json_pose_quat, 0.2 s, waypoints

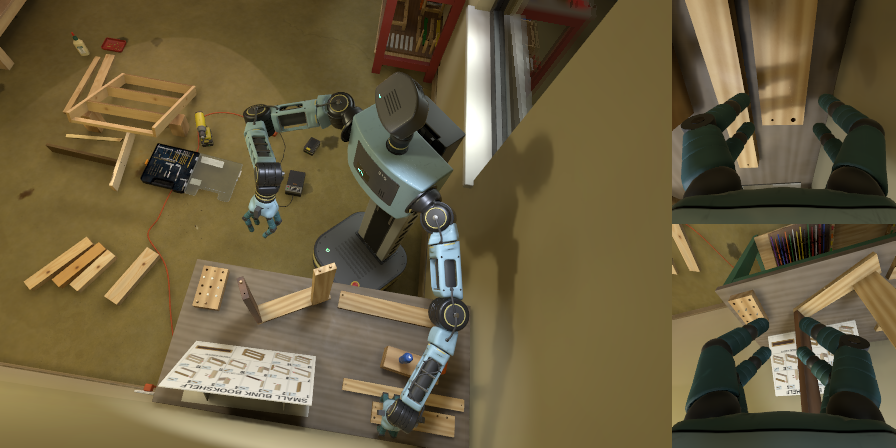R 489 -90 294, 32 19 -93, -50 87 0, 30, tips 18 -23 131, 19 24 131, -19 23 131, -19 -23 131. L 482 598 60, 2 2 -100, 73 69 3, 70, tips 19 43 131, 19 -43 131, -19 -43 131, -19 43 131. Base. Camera 667 383 1441, -30 -28 -91, -79 60 8
{"right": {"position": [0.489, -0.090, 0.294], "rotation": [0.183, -0.254, 0.948, 0.049], "gripper": 0.030, "thumb": [0.018, -0.023, 0.131], "index": [0.019, 0.024, 0.131], "middle": [-0.019, 0.023, 0.131], "ring": [-0.019, -0.023, 0.131]}, "left": {"position": [0.482, 0.598, 0.060], "rotation": [0.006, 0.395, 0.918, 0.014], "gripper": 0.070, "thumb": [0.019, 0.043, 0.131], "index": [0.019, -0.043, 0.131], "middle": [-0.019, -0.043, 0.131], "ring": [-0.019, 0.043, 0.131]}, "base": [0.000, 0.000, 0.000]}

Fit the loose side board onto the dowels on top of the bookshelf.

{"right": {"position": [0.490, -0.090, 0.294], "rotation": [0.181, -0.252, 0.949, 0.050], "gripper": 0.031, "middle": [-0.019, 0.022, 0.130], "ring": [-0.019, -0.022, 0.131]}, "left": {"position": [0.481, 0.597, 0.061], "rotation": [0.007, 0.394, 0.919, 0.017], "gripper": 0.071}, "base": [0.000, 0.001, -0.001]}
